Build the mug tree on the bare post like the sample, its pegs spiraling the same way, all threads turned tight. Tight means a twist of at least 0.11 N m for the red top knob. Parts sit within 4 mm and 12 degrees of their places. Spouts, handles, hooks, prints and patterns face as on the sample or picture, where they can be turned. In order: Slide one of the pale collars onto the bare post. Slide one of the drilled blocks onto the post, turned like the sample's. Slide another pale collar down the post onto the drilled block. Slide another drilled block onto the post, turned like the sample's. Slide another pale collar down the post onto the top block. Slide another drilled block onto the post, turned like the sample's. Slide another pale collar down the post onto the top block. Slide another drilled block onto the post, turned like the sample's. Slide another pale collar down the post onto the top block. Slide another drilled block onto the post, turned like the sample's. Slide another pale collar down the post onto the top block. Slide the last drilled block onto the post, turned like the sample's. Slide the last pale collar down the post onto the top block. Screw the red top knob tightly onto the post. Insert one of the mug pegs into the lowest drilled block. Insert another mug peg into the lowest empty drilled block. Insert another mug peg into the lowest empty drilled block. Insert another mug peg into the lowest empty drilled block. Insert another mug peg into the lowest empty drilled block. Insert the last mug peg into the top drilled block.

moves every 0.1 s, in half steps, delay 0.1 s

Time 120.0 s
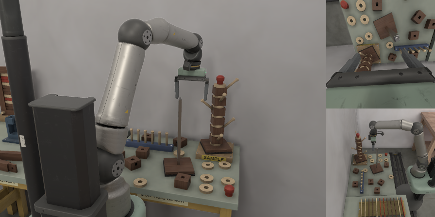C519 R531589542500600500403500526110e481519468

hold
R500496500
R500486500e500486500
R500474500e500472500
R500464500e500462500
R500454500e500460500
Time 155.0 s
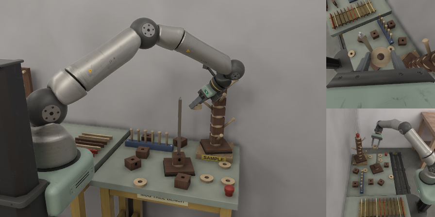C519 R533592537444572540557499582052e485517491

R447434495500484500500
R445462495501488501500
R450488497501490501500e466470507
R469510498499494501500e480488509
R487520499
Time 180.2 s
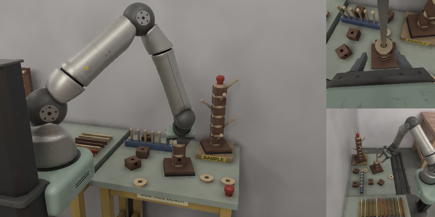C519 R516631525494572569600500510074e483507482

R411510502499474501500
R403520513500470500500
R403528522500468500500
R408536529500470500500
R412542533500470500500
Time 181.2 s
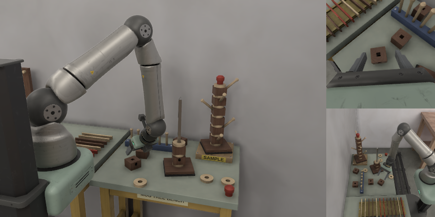C519 R470649538459572556581500559075e480516498

R486526509500494500500
R494512503
hold
hold
hold
R501512499
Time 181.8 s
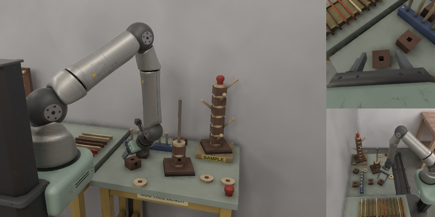C519 R467654540457572554578500563075e481522502

R501526499
R500536500
R500538500
R500530500
R500516500
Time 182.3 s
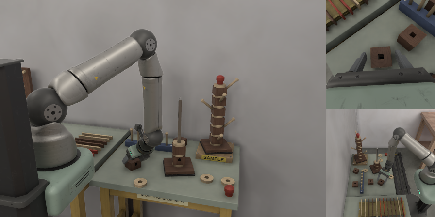C519 R467661540456572554578500563075e484529503

R499506499
hold
hold
R500500500500500500460
R500502500500500500460
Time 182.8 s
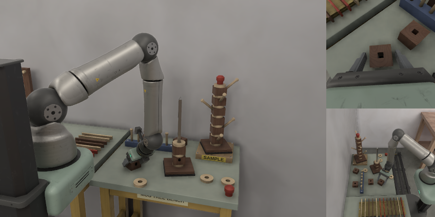C519 R467663540457572554578500562075e485531504

R500502500500500500460
R500502500500500500490
R500502500500500500490
R500502500500500500490
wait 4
R500488500
R500470500500498500500
R501442499500492500500
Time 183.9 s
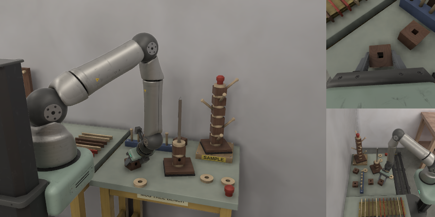C519 R467663540457572554578500562054e485530504

R504420498500484500500
R506412497499474499500
R507416496499466499500
R508422497499462499500
R510426495497462497500
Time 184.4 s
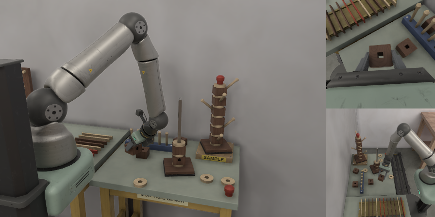C519 R468642539448573545565500576054e475513500

R510426495497462497500
R510426495499462499500
R510428495499462499500
R511428497500462497500
R514432497500464497500
